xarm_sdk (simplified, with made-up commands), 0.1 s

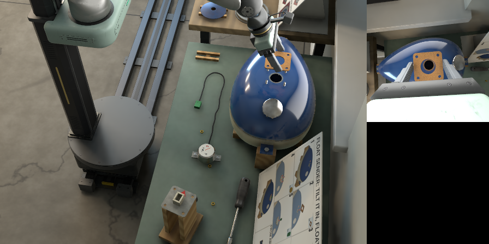R 719 -216 295, 47 0 -88, 0 -100 0, 75. Camera 680 -1315 1399, -14 59 -80, 98 19 -4
arm.set_servo_cartesian([719.0, -216.3, 295.0, -179.7, -28.1, -0.4])
arm.set_gripper_position(581)

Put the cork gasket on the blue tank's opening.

arm.set_servo_cartesian([719.3, -215.7, 284.5, -179.7, -28.1, -0.1])
arm.set_gripper_position(556)
